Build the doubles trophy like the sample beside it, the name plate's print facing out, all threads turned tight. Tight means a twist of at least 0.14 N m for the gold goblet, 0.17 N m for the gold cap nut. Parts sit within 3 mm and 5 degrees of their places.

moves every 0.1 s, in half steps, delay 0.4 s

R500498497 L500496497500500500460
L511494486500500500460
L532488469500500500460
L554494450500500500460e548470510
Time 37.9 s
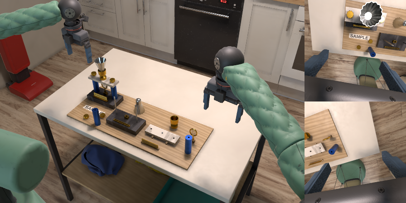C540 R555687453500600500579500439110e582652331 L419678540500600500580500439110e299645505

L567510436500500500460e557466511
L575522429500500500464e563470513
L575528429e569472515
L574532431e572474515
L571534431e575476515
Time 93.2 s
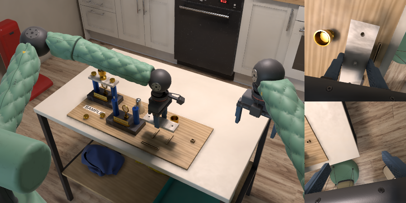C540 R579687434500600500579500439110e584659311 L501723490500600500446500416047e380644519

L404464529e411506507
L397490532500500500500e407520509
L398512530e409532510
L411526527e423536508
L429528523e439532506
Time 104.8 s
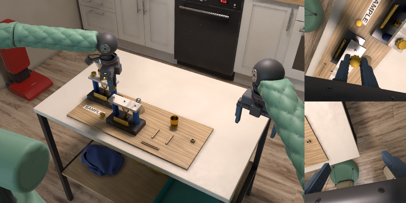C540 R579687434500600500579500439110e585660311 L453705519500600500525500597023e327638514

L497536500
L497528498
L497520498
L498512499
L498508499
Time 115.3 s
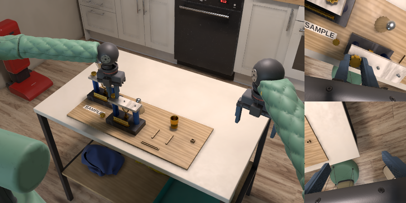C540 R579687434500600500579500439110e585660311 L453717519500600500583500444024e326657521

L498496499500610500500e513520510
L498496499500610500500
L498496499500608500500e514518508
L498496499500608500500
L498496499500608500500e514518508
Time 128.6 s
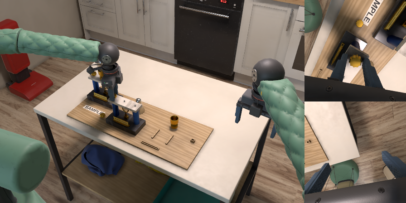C540 R579687434500600500579500439110e585660311 L453717520500600500522500597033e328642516

Le520474488
L496500502500500500500
L495500504500500500483
hold
hold
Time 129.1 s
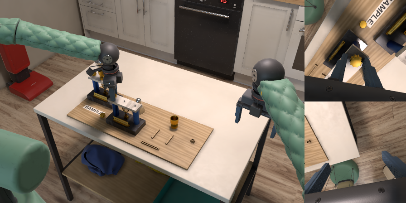C540 R579687434500600500579500439110e585660311 L453717519500600500509500600033e332623506

L500496497
hold
hold
L498496499500500500492
hold
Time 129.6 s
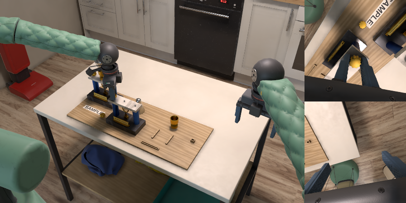C540 R579687434500600500579500439110e585660311 L453717520500600500509500600024e332623506

hold
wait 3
L500496497500544500500
L500496497500588500500e502540527
L498498499500604500500
L500496497498602499500e502542527
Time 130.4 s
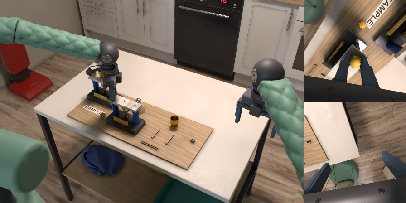C540 R579687434500600500579500439110e585660311 L453717520500600500509500600024e332623506

L500496497498602499500
L500496497498602499500e504538524
L498496499498602499500
L500496497500604500500e506536522
L498496499500602500500
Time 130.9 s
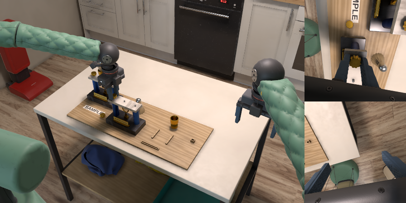C540 R579687435500600500579500439110e585660311 L453717520500600500579500561024e329634512

L498496499498600499500e507532518
L498496499498602499500
L498496499500602500500e508528516
L498496499500602500500
L498496499500602500500e509526515
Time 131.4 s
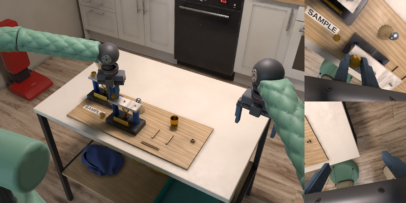C540 R579687434500600500579500439110e585660311 L453717520500600500595500468024e327642516

L498496499500600500500
L498496499500600500500e509524512
L498496499500604500500
L498496499500602500500e509522512
L497496500498602499500
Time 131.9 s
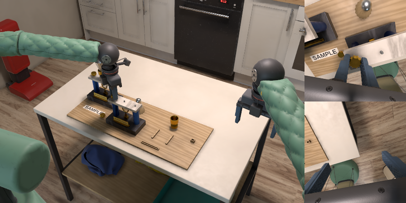C540 R579687434500600500579500439110e585660311 L453717519500600500527500404024e327650519

L497496500498602499500e509524512
L497496500500602500500
L498496499500604500500e513520510
L498496499500602500500
L498496499500604500500e511516509
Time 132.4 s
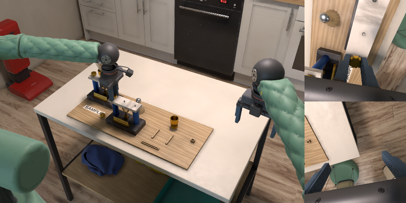C540 R579687434500600500579500439110e585660311 L453717519500600500435500424024e326656521

L498496499500602500500
L498496499500602500500e513520510
L498498499500604500500
L498498499501596498500e509516507
L498498499501562498500
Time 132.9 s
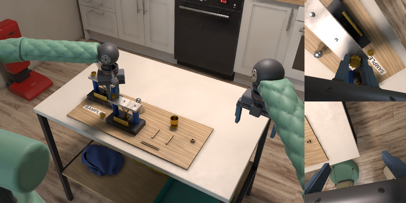C540 R579687435500600500579500439110e585660311 L453717519500600500401500511024e326661523

L498498499500524500500
hold
hold
L498498499500548500500
L498498499500586500500e511520509
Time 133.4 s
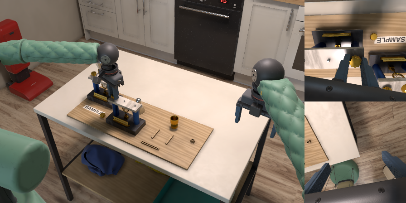C540 R579687434500600500579500439110e585660311 L453717520500600500435500576023e326664524

L500498497498564499500
hold
L500498497500504500500
hold
L498498499500500500511
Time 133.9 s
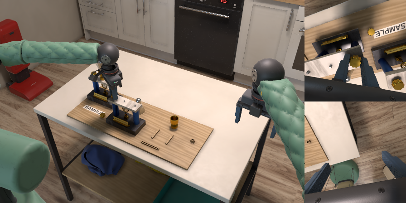C540 R579687435500600500579500439110e585660311 L453717520500600500468500595024e326666525

hold
hold
hold
hold
L497496498
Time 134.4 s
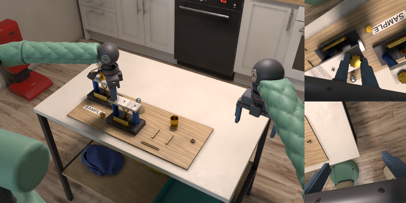C540 R579687434500600500579500439110e585660311 L453717520500600500472500596034e327666525

hold
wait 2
L497470500500496500500
L494442501500488500510e506476495
L484432501499462502500e502470491
L475436503498436503500e493472489
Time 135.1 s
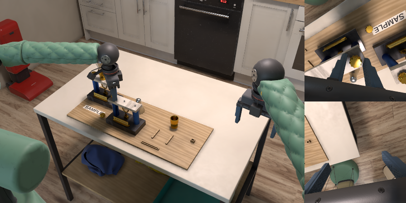C540 R579687434500600500579500439110e585660311 L453717519500600500472500596034e326666525

L465448506498426503500e484478488
L455462508498422503500e474486488
L453492509498420503500e470498490
L457520510496422502500e469512494
L467540507496424502500e474520498
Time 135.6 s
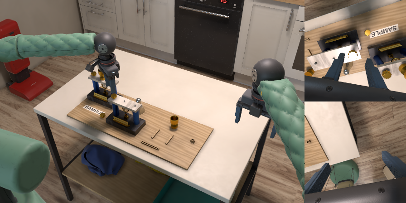C540 R579687434500600500579500439110e585660311 L449703520499600498441500580044e323659521

L476552504496424502500e483520499
L484558501496422502500e486520502
L487556500496422499500e484520501
L490558500496422499500e489520501
L494558498496422499500e490522503
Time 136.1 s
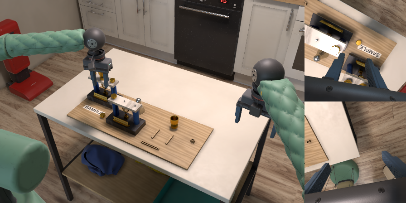C540 R579687434500600500579500439110e585660311 L438707523499600494402500519044e312661519

L497558500497420498500e490522503
L497558500497424498500e493518502
L498556499498428496500e493518502
L500552500498436496500e498518503
L498546499498454496500e502516504
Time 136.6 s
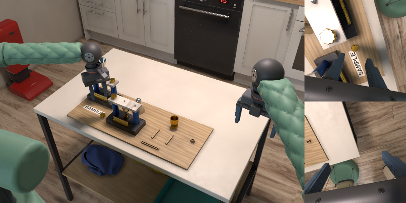C540 R579687434500600500579500439110e585660311 L436724523505599491416500446044e306667518

L498534499498476499500
L498518499500490500500
hold
hold
hold
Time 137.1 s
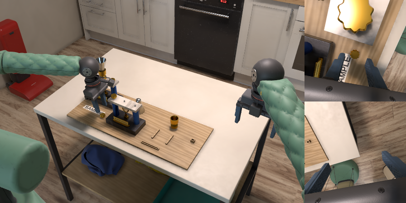C540 R579687435500600500579500439110e585660311 L436738523513599494458500409044e304671518

hold
hold
L501498498
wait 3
L497516498
L497534498
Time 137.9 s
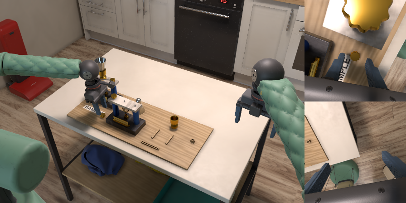C540 R579687435500600500579500439110e585660311 L436740523513599494460500408044e304671518

L497536498
L498524499
L498512499
hold
hold
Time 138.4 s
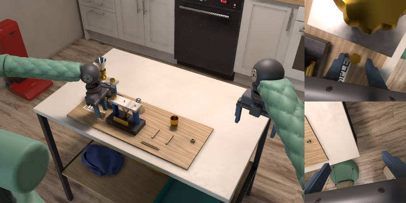C540 R579687435500600500579500439110e585660311 L436746523513599494460500408044e304674518

hold
L500496497500500500460
L500496497500500500460
L498498499500500500460
L498498499
hold
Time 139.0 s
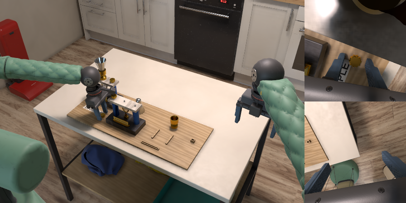C540 R579687435500600500579500439110e585660311 L436748523513599494460500408044e304674519

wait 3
L500468500500498500500e507484501
L501436498500494500500e507474498
L502412497500484500500e508470496
L505400496500474500500e506466495
L509396495500470500500e516458495
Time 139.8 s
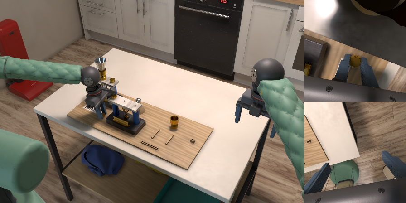C540 R579687435500600500579500439110e585660311 L436747523513599494460499408023e304673518

L515396494500470500500e522456497
L521396489502468501500e531452499
L529400485500468500500e538448499
L543406477500468500500e553442500
L554418473500468500500e566440503
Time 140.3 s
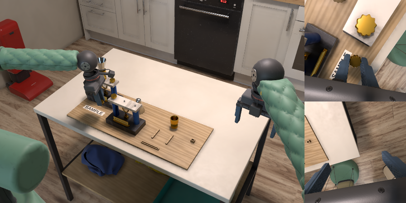C540 R579686434500600500579500439110e585660311 L438722523514599497480500402023e305663516

L571440464500470500500e582440505
L582466460500470500500e594446507
L590496456500468500500e602454508
L585520459501468498500e599466509
L571532464501474498500e588480510
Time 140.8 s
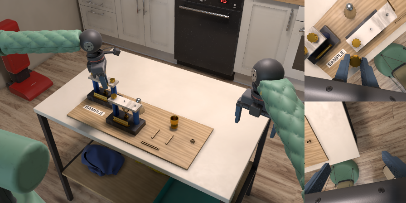C540 R579686435500600500579500439110e585660311 L450697517514599501510500401023e318647515

L556536470500480497500e574490509
L536532480498488499500
L519524489500494500500
L506510495
hold
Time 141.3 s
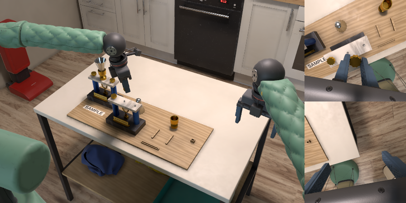C540 R579687434500600500579500439110e585660311 L472701507512599505537500407023e341637516

hold
hold
hold
L497498500
L496498502
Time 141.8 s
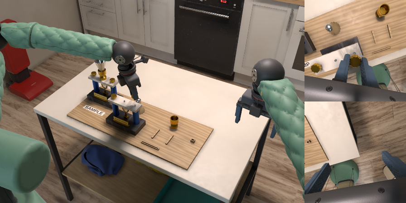C540 R579687434500600500579500439110e585660311 L477705504512599506541500409023e345637517

L494498501
L494498501
hold
hold
hold
L498514499
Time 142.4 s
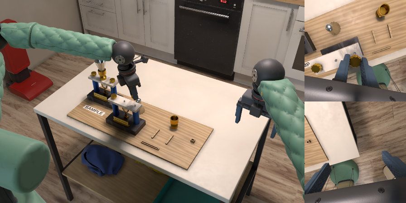C540 R579687434500600500579500439110e585660311 L476705505512599506541500409023e344637517

L500532500
L499536502
L497528500e512512507
L496518499
L497510498
L498508499
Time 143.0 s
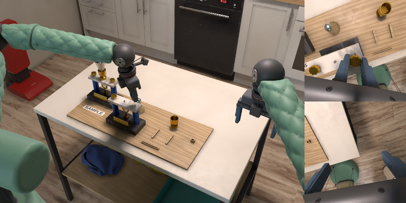C540 R579687434500600500579500439110e585660311 L477710505512599506541500409023e345640518

L497508500
L497506500
L497504500
hold
hold
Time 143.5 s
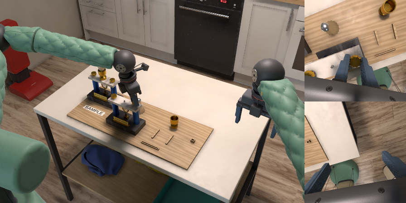C540 R579687434500600500579500439110e584660311 L477715505512599506541500409023e346641519

hold
hold
hold
hold
hold
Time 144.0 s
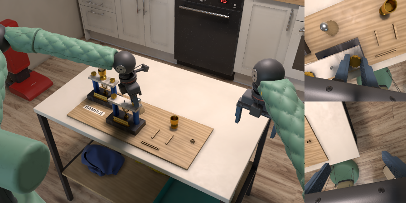C540 R579687434500600500579500439110e585660311 L477716505512599506541500409023e346641519

hold
hold
hold
hold
hold
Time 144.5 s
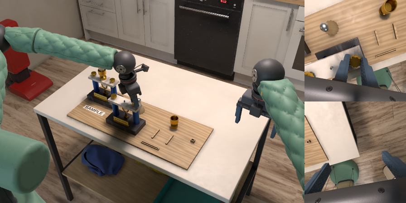C540 R579687434500600500579500439110e585660311 L477716505513599506541500409023e346641519

L497502500501522498500
L497502498501544498500e501522511
L496502499500552500500
L497502498500552500500
L497502498500552500500
L497502498500552500500e511524511
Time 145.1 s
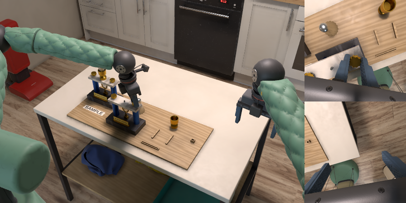C540 R579687434500600500579500439110e585660311 L477716505514599504530500405023e345643520

L497502498500552500500
L497502498500548500510
L496502499500530500500
hold
hold
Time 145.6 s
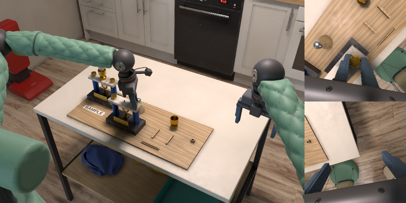C540 R579687434500600500579500439110e585660311 L477716504514599497482500402023e344649522

L498496499
hold
hold
hold
L497498500500462503500e514482495
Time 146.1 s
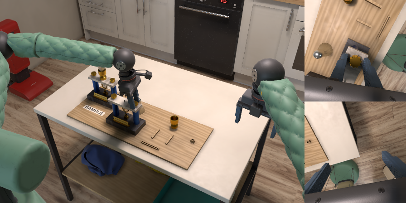C540 R579687434500600500579500439110e584660311 L477716504513599495465500406033e344651523

L497498500502424504500
L497496498502412504500e521464486
L496496499499410504500
L497496500498410503500e527464485
L498498503498410503500
L497496500498410503500e532466485
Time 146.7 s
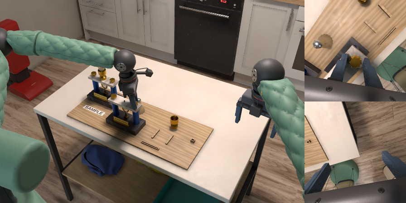C540 R579687434500600500579500439110e585660311 L477717504512599501509500400033e346645520

L496498499498410503500
L496496499499410502500e532468485
L497496500497412500500
L497498500497408500500e529472485
L496500499496412499500
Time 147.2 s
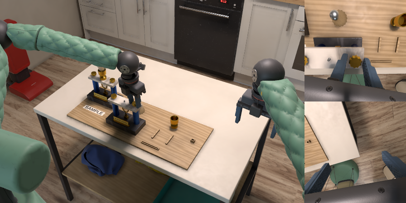C540 R579687434500600500579500439110e584660311 L476716505504600506582500443033e351634515

L496496499496410499500e519500502
L496496499496410499500
L497498500497410498500
L498498499497412498500
L497496498497410498500
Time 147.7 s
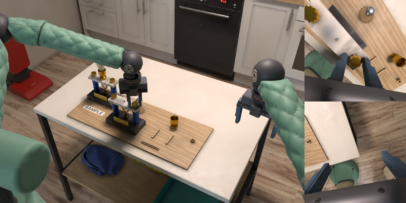C540 R579687434500600500579500439110e585660311 L476716505499600504597500524033e355627512

L497498498498418496483e515478484
L497498500500448497500
hold
hold
hold
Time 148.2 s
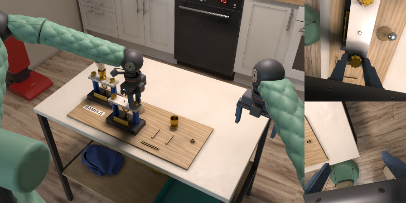C540 R579687434500600500579500439110e585660311 L476716505499600500546500589033e356622508

L497496500500500500493
hold
hold
hold
L497496500500546500500
L497498500500590500500e500546533
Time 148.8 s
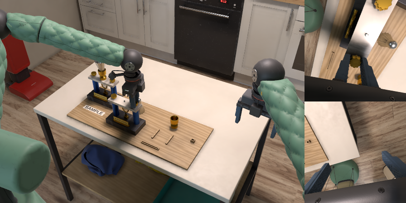C540 R579687434500600500579500439110e585660311 L476716505500600500539500592023e356621507

L497496500498602499500
L496496499500604500500e501548531
L496496499500606500500e505544526
L496496499500608500500
L496496499500604500500e506546525
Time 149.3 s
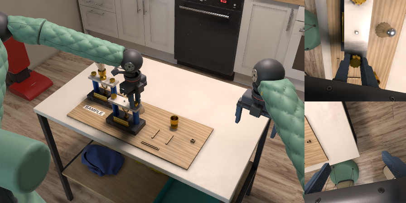C540 R579687434500600500579500439110e585660311 L476716505500600500580500559023e354628512

L497496500500606500500
L497496500500606500500e508540522
L497496500500604500500
L497496498500604500500e511536519
L496496499500604500500
